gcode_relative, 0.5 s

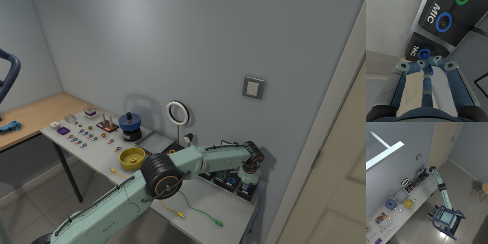R 645 -319 79, 33 -1 -94, 94 0 33, 0, tips 0 -3 143, 9 4 148, -8 6 148. Base. Camera -35 -437 818, 68 48 -54, 57 -82 -1

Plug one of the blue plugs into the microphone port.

G91 G1 X-0.1 Y-0.3 Z16.1
M100 (thumb) 0.0 -22.3 11.0
M100 (index) 24.5 14.9 17.6
M100 (middle) -25.2 14.0 17.3
